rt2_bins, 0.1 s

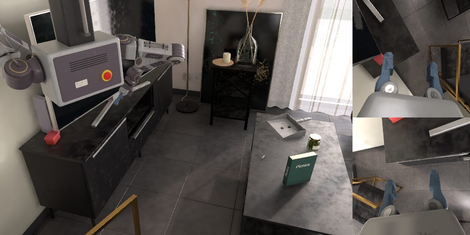R 180 -260 880, 36 41 -84, 63 -77 -11, 72. L 269 2 975, -14 -37 -92, -97 24 5, 72. Base. Camera -1097 494 1648, 63 -58 -52, -68 -73 -1

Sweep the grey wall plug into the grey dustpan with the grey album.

0 128 128 128 128 128 128 0 128 128 128 128 128 128 0 130 131 116
